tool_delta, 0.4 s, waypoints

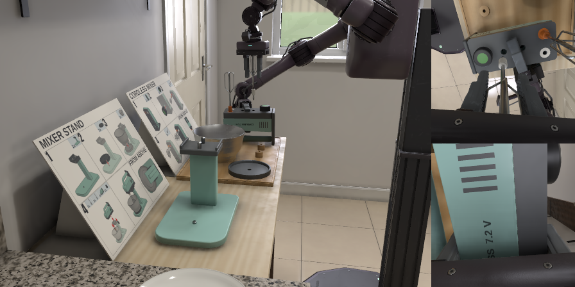R 119 428 1610, 3 -1 -100, -3 -100 0, 70. L 138 256 1621, 4 100 -2, -90 4 43, 35. Base. Camera 530, 0 31 95, 100 0 0

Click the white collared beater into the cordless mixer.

R500498500501500500490 L500568511500500533465 B500500500
